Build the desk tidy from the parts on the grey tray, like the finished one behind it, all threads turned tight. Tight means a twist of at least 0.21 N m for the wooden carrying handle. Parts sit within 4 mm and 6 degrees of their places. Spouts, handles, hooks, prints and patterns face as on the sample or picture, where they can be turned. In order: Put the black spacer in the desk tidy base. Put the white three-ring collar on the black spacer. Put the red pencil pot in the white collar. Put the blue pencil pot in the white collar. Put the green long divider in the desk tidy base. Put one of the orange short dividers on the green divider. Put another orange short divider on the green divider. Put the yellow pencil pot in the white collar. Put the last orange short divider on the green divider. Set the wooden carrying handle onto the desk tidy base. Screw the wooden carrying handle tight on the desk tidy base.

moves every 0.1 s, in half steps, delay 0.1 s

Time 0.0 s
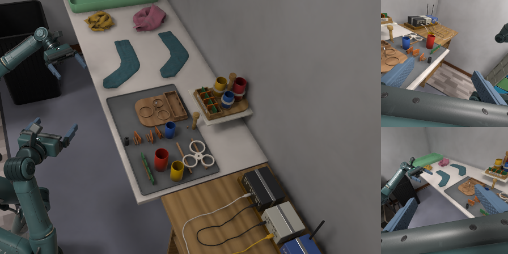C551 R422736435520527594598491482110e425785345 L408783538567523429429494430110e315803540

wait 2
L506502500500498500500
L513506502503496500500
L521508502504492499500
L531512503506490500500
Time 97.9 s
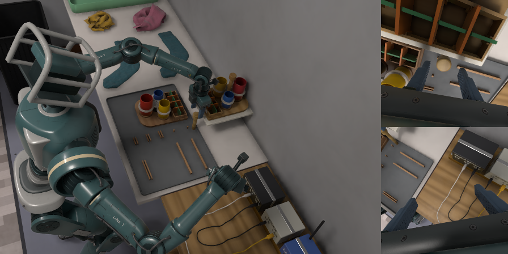C551 R562775414519586546592500460110e503773354 L541813522502600500546499411054e468748541

L500540500
L500538500
L500530500
hold
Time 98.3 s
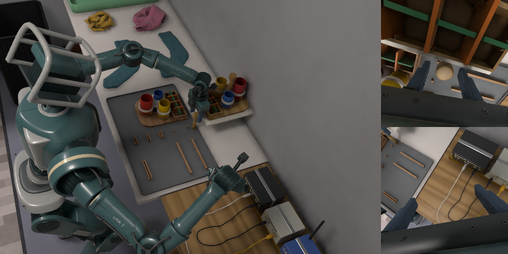C551 R562775414519586546592501460110e503773354 L541820522501600500546500411054e469752540

L500506500
hold
L500500500500500500495
hold
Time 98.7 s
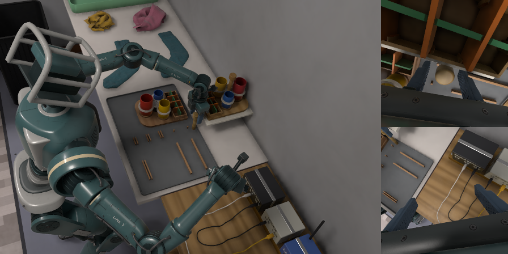C551 R562775414519586546592500460110e503773354 L541822522501600500546500411053e469753540

L500498500500500500495
L500500500
L500500500500500500495
hold
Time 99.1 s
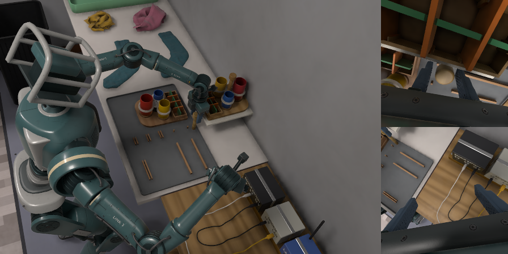C551 R562775414519586546592501460110e503773354 L541822522501600500546500411040e469753540

L500500500500500500495
hold
L500500500500500500495
hold
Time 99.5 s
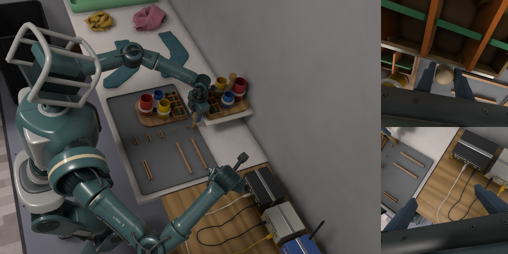C551 R562775414519586546592501460110e503773354 L541822522501600500546500411034e469753540

L500500500500500500495
hold
L500500500500500500495
L500500500500500500504
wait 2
R496492516500496500466 L499484501500498500500
R490486535501494499500 L493462504500496500500
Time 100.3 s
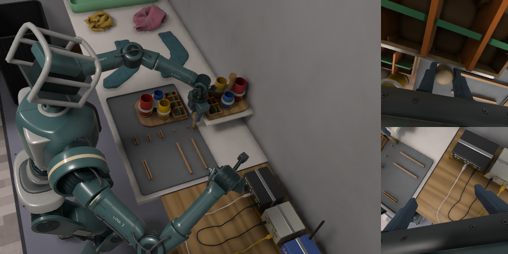C551 R562774415519586547592501461109e503773355 L541821522501600500546500411030e469753540

R481482563501488499500 L474436511500488500500
R474484587504482499500 L453420521500476500500
R469496603504480499500 L439416529500468500500e443430562
R468510604504480499500 L429420533499466501500
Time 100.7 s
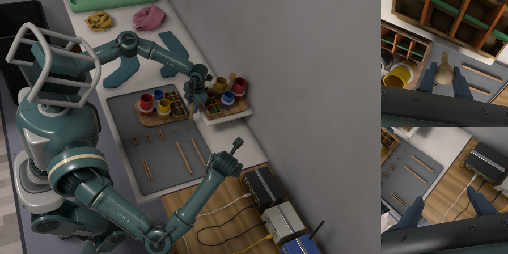C551 R557772432515585550596500472076e509774364 L533806526502600501559499419030e461742550

R469520603503480500500 L425432535499464501500
R469524603503480500500 L423442536499462501500
R469528603504480499500 L422456537500460503500
R468530601504480499500 L420466536500460503500
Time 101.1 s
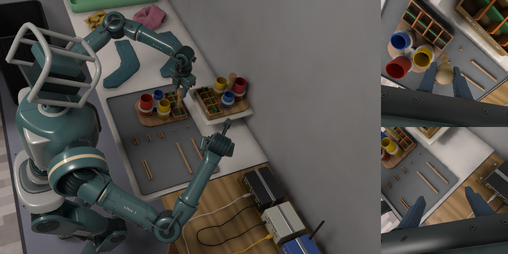C551 R551777454507584554599500486076e514777376 L518794534502600500578499438030e447732562

R469530600504482499500 L420478536501462501500
R468530601506482500500 L423490536500462500500
R468530601504480501500 L430518535499464501500
R469530600503480500500e506518575 L439544529499468501500
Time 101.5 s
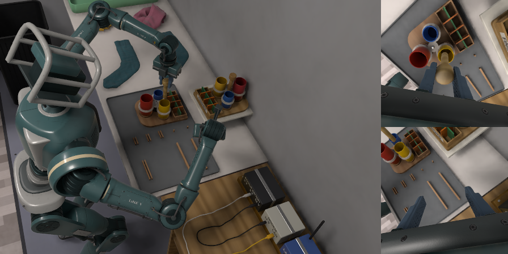C551 R544783475500583556600501500076e516781389 L502792541502600500592499461030e432730571

R471528602504480499500 L460554519501480501500
R469530600506482500500 L483544508501492501500
R469530600504482501500 L497526500e501502501
R469530600503480500500 L500510500
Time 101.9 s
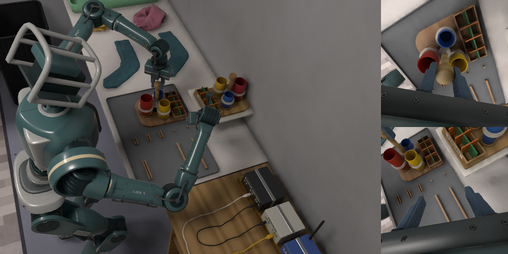C551 R539788493493581558599501512076e517783401 L497801544501600501595500470030e428733574

R468528601504480499500
R468530599506480500500
R471540596504482501500
R472550589503484500500
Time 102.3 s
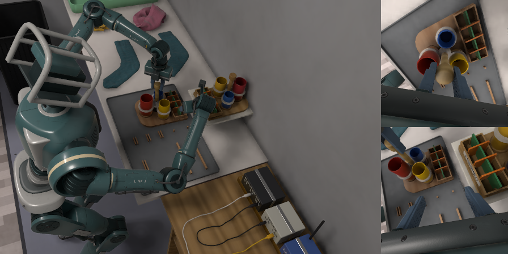C551 R531796517482579558596501528076e514783422 L497801544501600501595500470030e428733574

R478570569503488500500
R485588548503492500500
R494602525501496501500e474544517
R497600508e477548505
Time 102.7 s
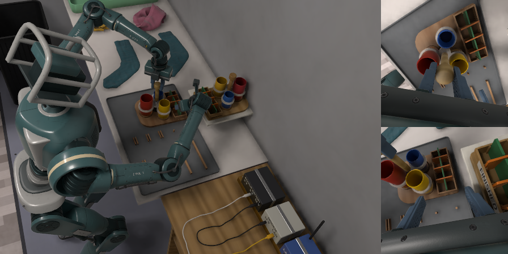C551 R528813528478579557594501535076e509788431 L497801544501600501595500470030e428733574

R500580500
R501552499
R500526500 L500500500
hold
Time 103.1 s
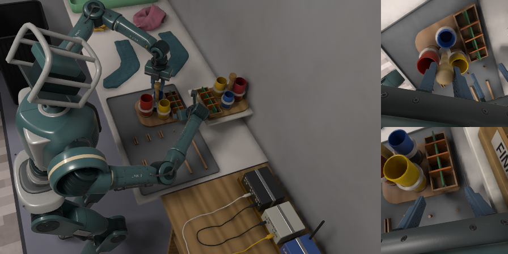C551 R528825528478579558594501535076e506793430 L497801544501600501595500470030e428733574

hold
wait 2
R499508507500500497500
R496518518
R490532527
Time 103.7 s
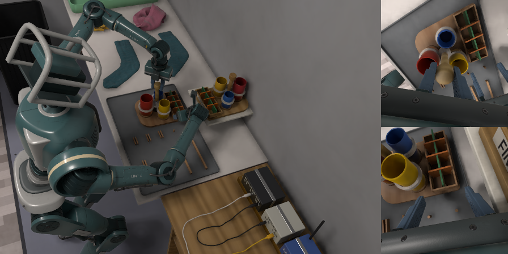C551 R528827529479579558594500535076e505794432 L497801544501600501595500470030e428733574

R488536528
R490534524
R494526520
R497516511
